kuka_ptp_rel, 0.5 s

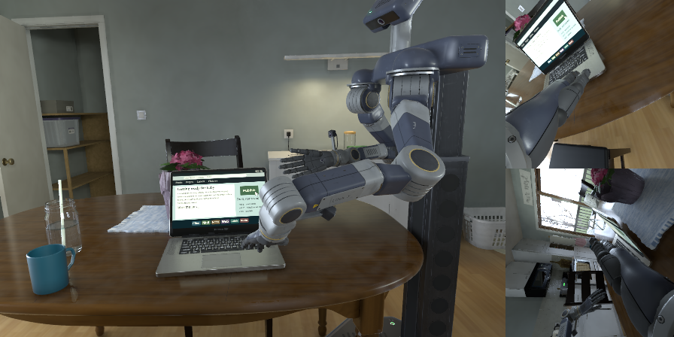R joints -25 -36 -12 125 16 4 94, 333 25 1052, 36 88 30, 91 -25 -35, 30, tips 56 104 75, 27 144 96, 5 154 102, -17 145 97, -40 123 85. L joints 65 58 -63 45 88 -92 -103, 462 439 839, 1 -3 -100, -24 97 -3, 26, tips 55 -104 75, 27 -143 96, 5 -146 110, -18 -145 97, -40 -123 85. Torso joints 611. Camera 476 1102 1198, 4 -98 -18, -100 -4 -3

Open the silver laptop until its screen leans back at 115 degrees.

R: PTP_REL {A1 1.76, A2 -4.15, A3 -3.90, A4 1.32, A5 -1.04, A6 2.61, A7 -2.12}
R: GRIP(29.6)
L: PTP_REL {A1 -1.02, A2 2.96, A3 2.53, A4 -7.40, A5 2.29, A6 -3.71, A7 -4.93}
L: GRIP(29.6)
L: SET_middle({middle_x 0.1, middle_y -2.6, middle_z -2.9})
